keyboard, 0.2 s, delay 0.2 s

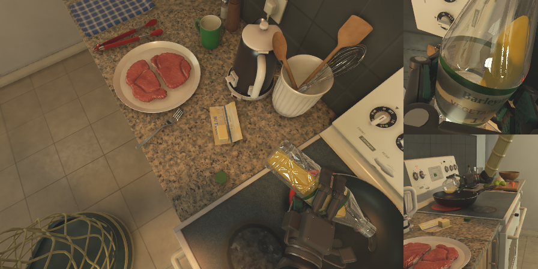R 251 509 87, 45 18 87, -19 98 -10, 75. Camera 664, -3 92 39, 100 3 0

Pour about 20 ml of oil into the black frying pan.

> a1 r2 x6
